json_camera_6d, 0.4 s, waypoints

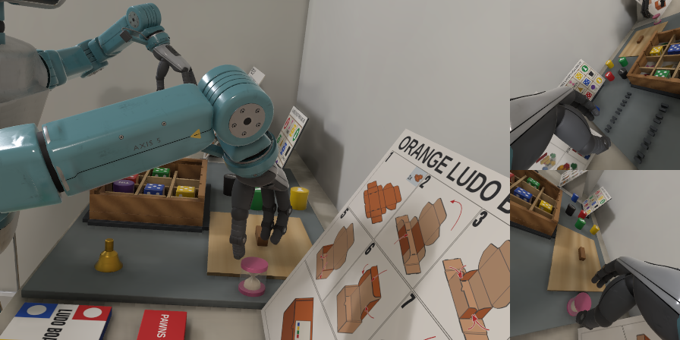R 0 96 642, -11 96 27, 54 -17 83, 60, tips 15 9 124, 21 84 126, 4 85 126. L -212 -186 1217, -11 96 25, -96 -17 23, 43, tips 15 -18 124, 21 -76 125, 4 -76 125. Base. Camera 347, 10 -96 -26
{"right": {"position": [0.000, 0.096, 0.642], "rotation": [-0.836, -0.231, 0.499, 0.539, -0.169, 0.825], "gripper": 0.060, "thumb": [0.015, 0.009, 0.124], "index": [0.021, 0.084, 0.126], "middle": [0.004, 0.085, 0.126]}, "left": {"position": [-0.212, -0.186, 1.217], "rotation": [-0.263, 0.217, -0.940, -0.959, -0.167, 0.230], "gripper": 0.043, "thumb": [0.015, -0.018, 0.124], "index": [0.021, -0.076, 0.125], "middle": [0.004, -0.076, 0.125]}, "base": [0.000, 0.000, 0.000]}

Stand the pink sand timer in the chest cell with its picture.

{"right": {"position": [-0.002, 0.118, 0.645], "rotation": [-0.836, -0.230, 0.499, 0.539, -0.169, 0.825], "gripper": 0.035, "thumb": [0.015, 0.021, 0.124], "index": [0.021, 0.071, 0.126], "middle": [0.004, 0.072, 0.126]}, "left": {"position": [-0.212, -0.186, 1.217], "rotation": [-0.265, 0.217, -0.939, -0.958, -0.168, 0.231], "gripper": 0.043, "thumb": [0.015, -0.018, 0.124], "index": [0.021, -0.076, 0.125], "middle": [0.004, -0.076, 0.125]}, "base": [0.000, 0.000, 0.000]}
